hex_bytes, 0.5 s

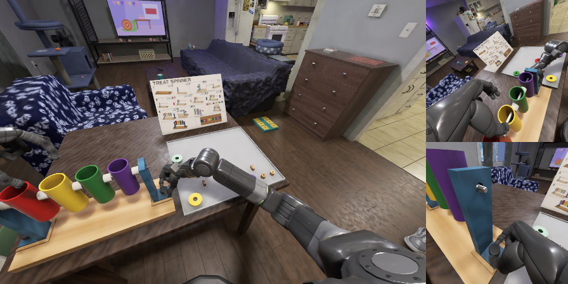R -165 521 310, -41 83 -37, -67 1 74, 13, tips 15 28 124, 15 65 125, 7 46 63, -10 43 56, -22 42 51. L -391 286 218, 24 97 -1, -23 5 -97, 60, tips 15 -9 125, 24 -84 126, 6 -85 126, -10 -40 66, -22 -39 60. Base. Head -21 37. Camera 579, 2 67 74, 100 -4 0

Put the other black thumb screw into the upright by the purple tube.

7F97F481058A80ABA5FFF8008008008008008008008008008008008008008008008008008008008008005E8800800800800800800800800800800800800800800800800800800800800
